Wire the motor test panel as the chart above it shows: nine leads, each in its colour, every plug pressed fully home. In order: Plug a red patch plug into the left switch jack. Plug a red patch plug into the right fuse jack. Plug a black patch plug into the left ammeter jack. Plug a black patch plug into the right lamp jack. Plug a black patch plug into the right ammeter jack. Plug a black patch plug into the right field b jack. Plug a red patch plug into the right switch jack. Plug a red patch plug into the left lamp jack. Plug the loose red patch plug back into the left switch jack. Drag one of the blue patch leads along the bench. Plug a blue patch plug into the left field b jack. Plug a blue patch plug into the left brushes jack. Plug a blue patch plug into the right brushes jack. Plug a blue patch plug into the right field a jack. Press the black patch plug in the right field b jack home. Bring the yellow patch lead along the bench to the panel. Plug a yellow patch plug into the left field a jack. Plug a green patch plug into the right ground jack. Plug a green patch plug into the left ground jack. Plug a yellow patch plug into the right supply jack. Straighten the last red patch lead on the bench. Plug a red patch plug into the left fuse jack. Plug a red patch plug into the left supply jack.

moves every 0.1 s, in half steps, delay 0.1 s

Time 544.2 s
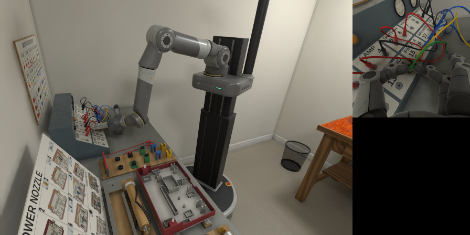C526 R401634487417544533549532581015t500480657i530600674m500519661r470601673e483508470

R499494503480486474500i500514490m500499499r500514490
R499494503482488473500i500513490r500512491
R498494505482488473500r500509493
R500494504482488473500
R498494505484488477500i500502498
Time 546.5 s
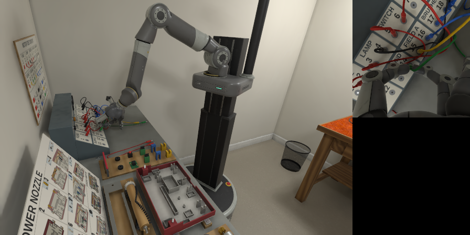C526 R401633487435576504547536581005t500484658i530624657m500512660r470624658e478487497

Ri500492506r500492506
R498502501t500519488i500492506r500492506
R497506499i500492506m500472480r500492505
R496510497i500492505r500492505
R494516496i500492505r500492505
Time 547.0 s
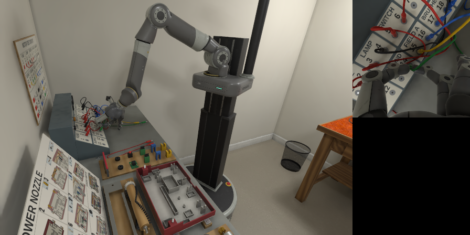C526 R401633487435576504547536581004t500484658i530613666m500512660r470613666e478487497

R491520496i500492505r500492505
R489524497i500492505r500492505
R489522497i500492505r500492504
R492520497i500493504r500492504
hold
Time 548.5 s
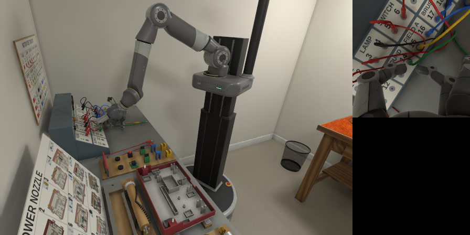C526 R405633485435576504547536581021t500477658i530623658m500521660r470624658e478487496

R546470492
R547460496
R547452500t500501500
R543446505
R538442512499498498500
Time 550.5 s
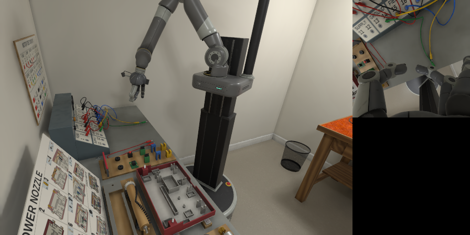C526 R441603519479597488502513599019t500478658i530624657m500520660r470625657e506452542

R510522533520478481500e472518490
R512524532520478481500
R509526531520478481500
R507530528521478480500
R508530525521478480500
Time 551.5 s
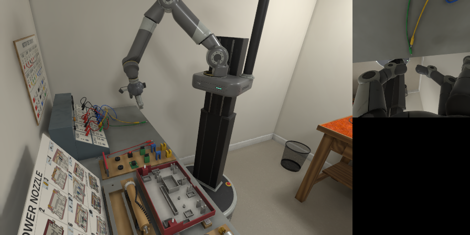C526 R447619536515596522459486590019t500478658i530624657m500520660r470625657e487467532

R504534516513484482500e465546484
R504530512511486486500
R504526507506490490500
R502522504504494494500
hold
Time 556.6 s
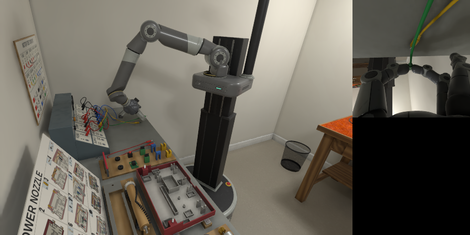C526 R450639542548573549442485580004t500483658i530603673m500511661r470598675e467503516

R489448474482518518500i500498501r500498501e526428538
R488452472480522519500t500508495i500498501m500488493
R485454470478522518500t500510495i500498501m500486492
R486458469478522518500t500511494m500484491
R485458467478524518500t500512493m500482489
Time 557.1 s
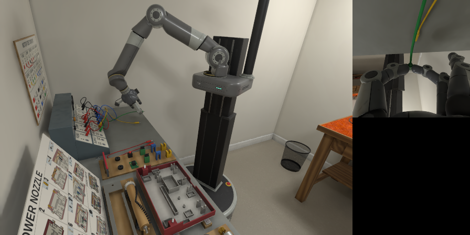C526 R447626534541587529457490590004t500483658i530599675m500511661r470595676e474485527

R484460465478524518500t500513492i500499500m500479487
R484460463478524518500t500514491i500499500m500477485
R483462462480524517500i500498500
R483462462479526515500i500498501
R484464459479526515500e532470540
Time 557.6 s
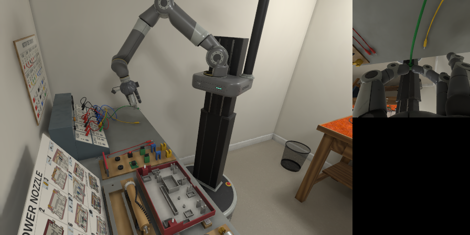C526 R442615523528596503479503598004t500484658i530596676m500511661r470595676e484472536

R484466459480528514500
R483468457480528514500
R481470454480528514500
R478472453482530514500
R478476453484532513500
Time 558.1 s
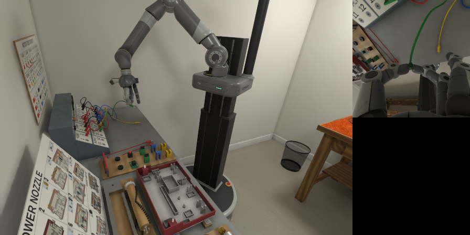C526 R437605510512597480504519598004t500484658i530595677m500511661r470595676e492464543

R480482452487532514500
R479486450489530514500
R481492449489530514500
R480498452492532515500
R482504455496532518500
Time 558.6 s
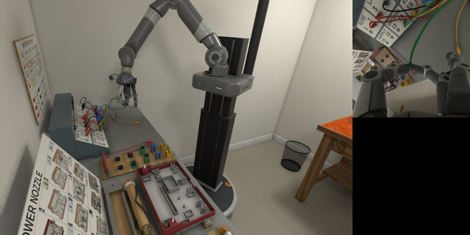C526 R431600497492594468529533590004t500484658i530595677m500511661r470595676e496460542

R483510457498530521500
R484516459501528524500
R486522464504526525500
R487524466507524528500
R487528471510522529500
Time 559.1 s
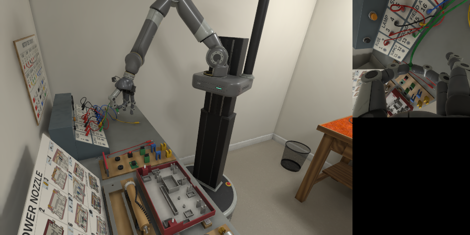C526 R425604485465590473545541579004t500484658i530595677m500511661r470595676e495458531

R489530474513520529500
R491532478517516529500
R490530480520516530500
R492532484520514530500
R493534486522514529500
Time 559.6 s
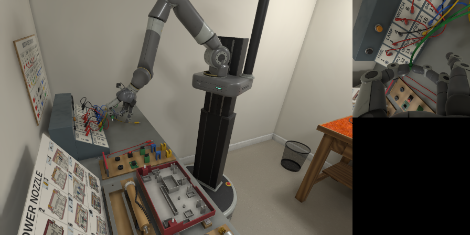C526 R421611479439579491547545576004t500484658i530595677m500511661r470595676e492464505

R491534487524514528500
R492536484524512528500
R493538486525512528500
R491538487525512528500
R489540488524512526500
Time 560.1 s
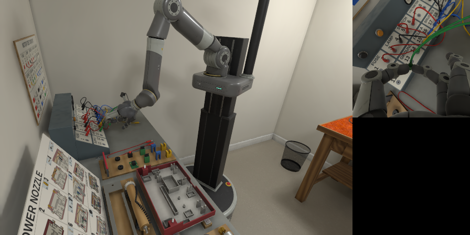C526 R418620476421560514545541579004t500484658i530595677m500511661r470595676e490482479

R489542488526512525500
R490538489524510521500
R491534491518510518500
R489528492514508513500t500513491i500499500m500480488r500499500
R490522494512504510500t500512492m500483489
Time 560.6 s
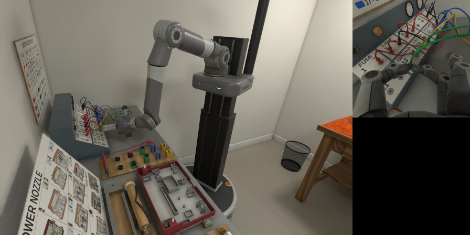C526 R415630473413538533546534582004t500484658i530595677m500511661r470595676e493507459

Rt500511493i500499500m500485491r500499501
Rt500507495i500499500m500490494r500499501
hold
Ri500501500r500499500
Rr500501499
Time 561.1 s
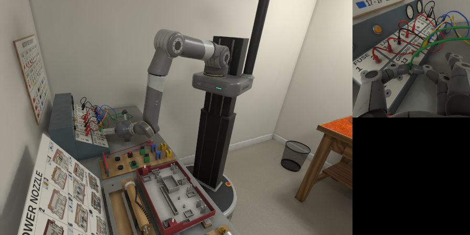C526 R413632473412532536546531583004t500484658i530593677m500511661r470593677e494513456

hold
hold
hold
hold
hold
R491496509
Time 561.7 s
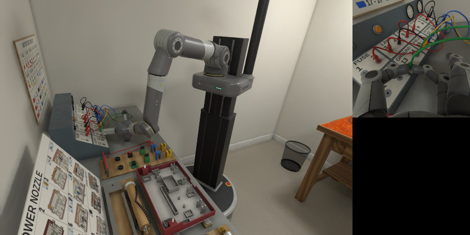C526 R413632473412532536546531583004t500484658i530594677m500511661r470594676e494513456

R480492519
R478494518500502500500
R481500512
R488506504
R493508499
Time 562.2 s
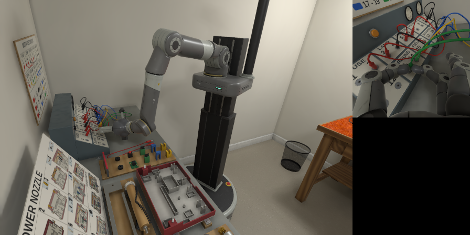C526 R409632476413532537546531583004t500484658i530594677m500511661r470594676e492513458

R496508497
R497508499
R497508499
R497506499
hold
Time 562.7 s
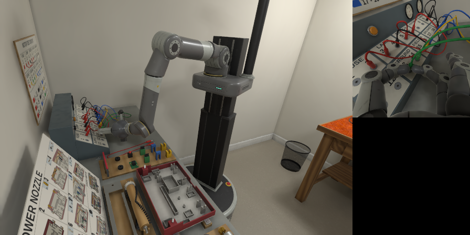C526 R408634476413532537546531583004t500484657i530594677m500511662r470594676e491516458

Rt500508495m500486492
R499502498t500509494m500484490
Rt500511494m500482489
Rt500512492m500480487
Rt500513492m500478486
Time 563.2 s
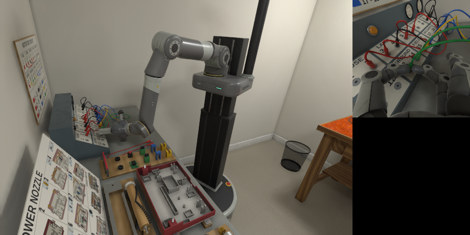C526 R408634475413532537546531583004t500484657i530594677m500511662r470594676e491516458

Rt500514491m500477484
hold
hold
hold
R498504501t500516490m500474482
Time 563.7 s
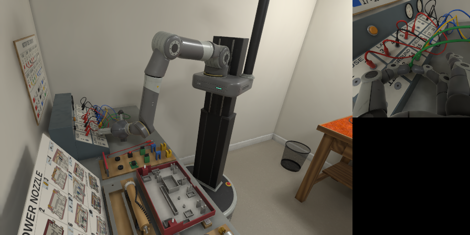C526 R408634475413532537546531583004t500484657i530594677m500511662r470594676e491516458

R498508501t500517489m500472480
R497510499m500472479
R497510499m500471479
R497508499m500471478
R497508499
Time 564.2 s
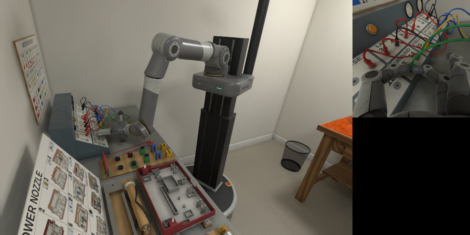C526 R407635475413532537546532583004t500485657i530594677m500512662r470594676e491517458

R497508499
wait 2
R498504501
R497504504
hold
R496506505
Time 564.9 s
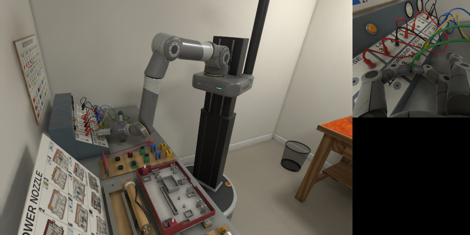C526 R407635476413532536546531583004t500485657i530594677m500512662r470594676e491517458

R495508503
R495510503
hold
hold
R495510503
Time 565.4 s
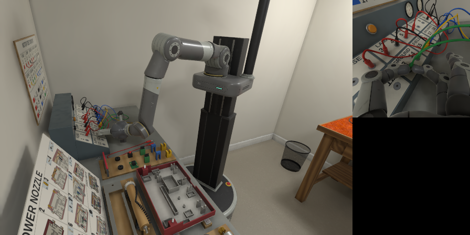C526 R407635476413532537546531583004t500485657i530594677m500512662r470594676e491518458

hold
Rt500516490m500470477
hold
Rt500512493m500476483
R495508503t500504498m500491495
R497504504t500499500m500501500
Rt500498500m500502500
R497504504499498498500t500496500m500504500
R498500505493496490500t500495500m500505500
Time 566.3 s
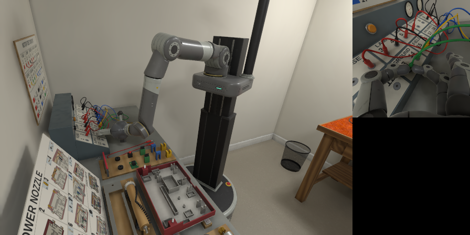C526 R407635476413532537546531583005t500484657i530594677m500512662r470594676e491517458

R498496505486492482500t500495500i500515492m500507499r500507497
R498494505484490477500t500498501i500522487m500504499r500518491
R501494502483488475500t500500501i500523486m500502499r500525485e475434557
R501494502483488475500i500516489r500527482
R499492503483490475500i500510492r500516488
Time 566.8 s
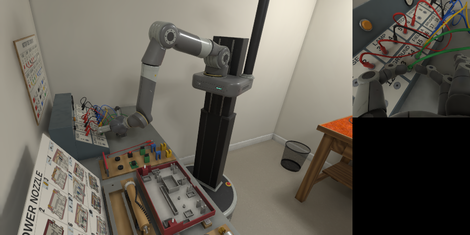C526 R407635476417550526546532583016t500479657i530613666m500519661r470608669e486504468

R499492503483490475500i500506495
R499492503485488474500r500501499
R498492505485488474500i500504496r500504496
R498492505484490477500
R499494503490494485500r500504496
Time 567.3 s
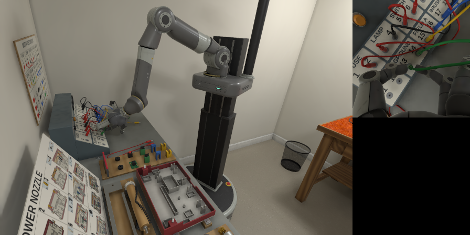C526 R407633477430571510545534582016t500480658i530623659m500518661r470622660e482490484

Ri500504496
hold
hold
Rr500504496
hold
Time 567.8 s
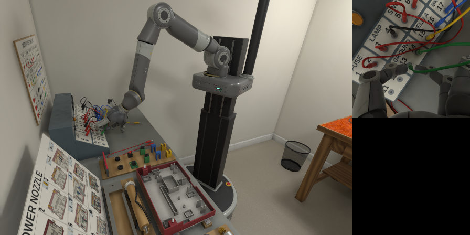C526 R407633477435575505545534582016t500480658i530622659m500518661r470622659e481487489

Ri500504496
hold
hold
Rt500504500i500503497m500495499r500503497
Rt500505500m500494499
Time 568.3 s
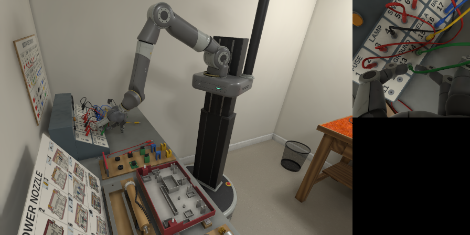C526 R407633477434575505545534582016t500480658i530622659m500518661r470622659e481487489

hold
Rt500504500i500503497m500495500r500503497
Rt500503500m500495500
Rt500499500m500499500
Rt500506496i500502498m500489494r500502498
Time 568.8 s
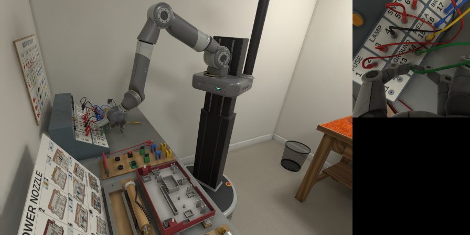C526 R407633477434575505545535582005t500484658i530621660m500512660r470621660e481487489

Rt500513492i500498501m500479486r500498501
Rt500518488i500495504m500472480r500495504
Ri500493505r500493505
Ri500495504r500495504
R498506501t500519488i500497502r500497502
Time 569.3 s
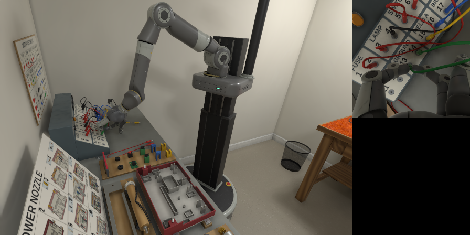C526 R407633477434575504545535582004t500484658i530613667m500511660r470613667e481487489

R496510500i500499500r500499500
R494516496
R491520496
R488524495
R489522497
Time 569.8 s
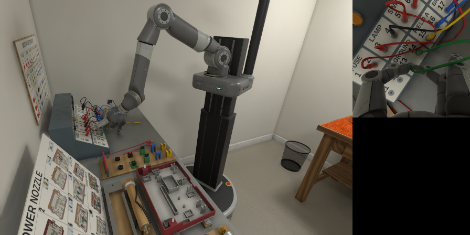C526 R406634476434575504545535582004t500484658i530603673m500512660r470603673e480489489

hold
hold
hold
hold
hold
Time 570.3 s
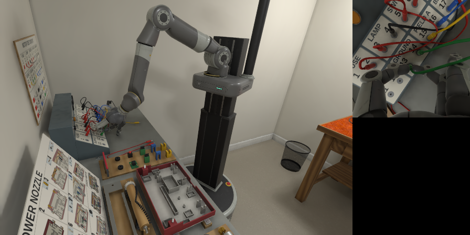C526 R406635476434575504545535582004t500484658i530602674m500512660r470602674e480490489

hold
hold
hold
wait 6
R498506501t500518489i500506496m500474483r500506497
R504498503t500511493i500509494m500483489r500509494
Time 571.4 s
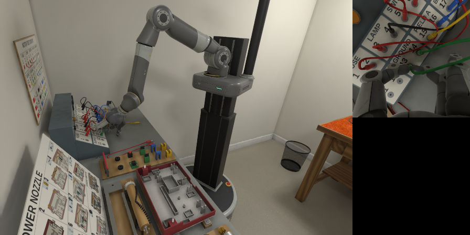C526 R406635476434575504545535582004t500484658i530602674m500511659r470602674e480490489

R504496503t500500498i500517488m500499497r500516489
R505496502t500494499i500521484m500509500r500518486
R514494497t500493500i500518485m500510500
R524496490t500492501i500510491m500511502r500508493
R533496485t500496501i500505496m500504501
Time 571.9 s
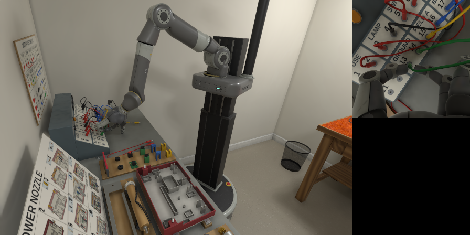C526 R408634476434575505545534582015t500480657i530620661m500518659r470622659e481488489

R540494482t500499500i500505496
R546488481m500499500r500501499
R551484481i500502498
R555474485
R556462491
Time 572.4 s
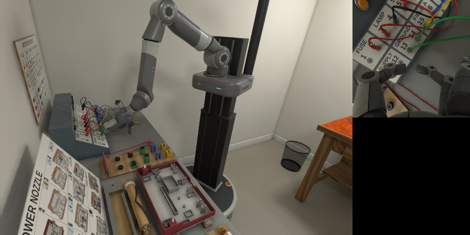C526 R421631471434575504545535582020t500477658i530623658m500520660r470624657e485484485

R554452500
R550444506500500500500i500503497
R542440508
R535444511
R520468508
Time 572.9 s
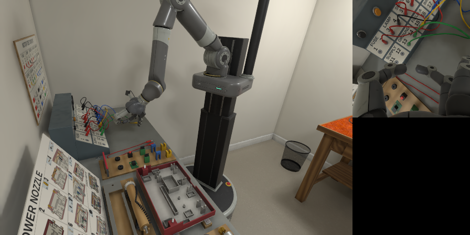C526 R434616472434575504545535582020t500477658i530622659m500520660r470625657e496470486

hold
R498502501
hold
R500494500
R502474495492500497500
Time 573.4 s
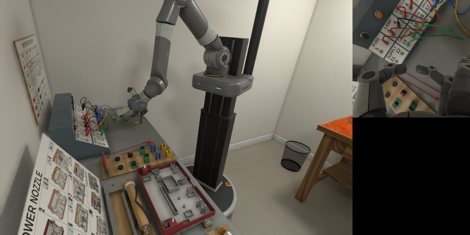C526 R436613473434575504545535582020t500477658i530622659m500520660r470625657e499466487

R504456495483498493500
R507454510486492487500
R511464526493486481500
R510488546498480479500
R508510568499474476500
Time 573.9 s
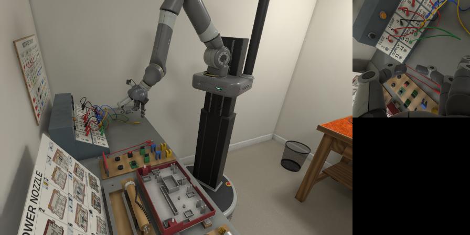C526 R438604475443582493543537582020t500477658i530622659m500520660r470625657e505455499

R505522585502472474500
R504528592505472475500
R503532590510474475500
R498532589512476476500
R495530583512476476500
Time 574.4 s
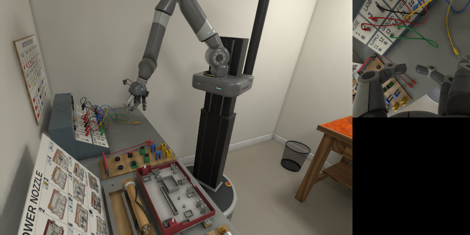C526 R440611498466593487528523593020t500477658i530622659m500520660r470625657e500455521

R497530578514476475500
R496526572516478474500
R495524565516482474500
R493524562516482474500
R494524559515482472500
